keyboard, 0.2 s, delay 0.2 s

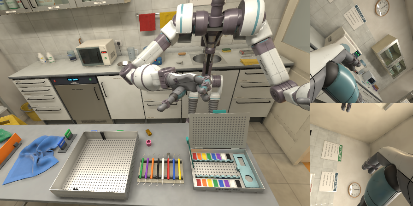R 57 264 353, -36 -4 -93, 82 -49 -30, 119, tips 21 -14 152, 30 130 154, 6 130 154. L 429 293 294, -100 -1 -1, -1 12 99, 119, tips 21 14 152, 30 -130 154, 6 -130 154. Base. Camera 703, -5 60 80, 100 8 0

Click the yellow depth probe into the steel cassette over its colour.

R> d11 f11 s18 i6 q10 l4
